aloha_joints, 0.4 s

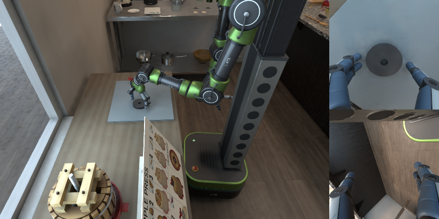R joints -10 -8 28 7 -109 10, -72 -236 588, -75 -13 -64, 65 -7 -75, 126, tips 0 -75 146, 12 74 147, -12 74 147. L joints -18 4 96 11 -62 163, 531 59 817, 0 0 -100, 84 -54 0, 100, tips 0 59 146, 12 -58 147, -12 -58 146. Torso joints 647. Base. Camera 310 998 1604, 6 -74 -67, -100 -7 0
[-0.307, 0.077, 1.668, 0.194, -1.074, 2.840, 0.79, 0.000, 0.059, 0.146, 0.012, -0.058, 0.147, -0.012, -0.058, 0.146, -0.169, -0.146, 0.488, 0.117, -1.902, 0.179, 1.00, 0.000, -0.075, 0.146, 0.012, 0.074, 0.147, -0.012, 0.074, 0.147, 0.647, 0.000, 0.000, 0.000]

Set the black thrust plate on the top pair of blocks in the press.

[-0.306, 0.074, 1.643, 0.198, -1.045, 2.833, 0.73, 0.000, 0.055, 0.146, 0.012, -0.054, 0.147, -0.012, -0.052, 0.146, -0.169, -0.146, 0.489, 0.117, -1.903, 0.179, 1.00, 0.000, -0.075, 0.146, 0.012, 0.074, 0.147, -0.012, 0.074, 0.147, 0.647, 0.000, 0.000, 0.000]
